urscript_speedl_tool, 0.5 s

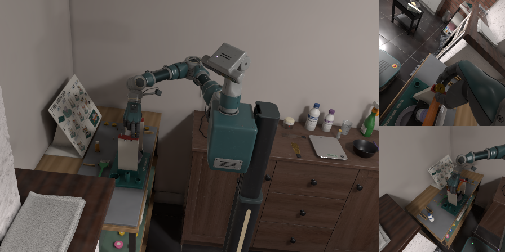R -142 933 1418, 1 100 1, 1 1 -100, 18, tips 13 31 124, 23 63 125, 6 64 125, -10 43 56, -22 42 51. Base. Camera 1194, 5 52 85, 99 -10 0

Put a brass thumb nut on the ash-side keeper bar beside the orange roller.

speedl(in_tool([0.001, 0.002, 0.000, 0.01, 0.00, 1.66]), a=5)
rq_move(247)
set_thumb([0.003, -0.001, 0.001])
set_index([0.000, 0.000, 0.000])
set_middle([0.000, 0.000, 0.000])
set_ring([0.000, 0.000, 0.000])
set_little([0.000, 0.000, 0.000])
set_base([0.000, 0.000, 0.000])
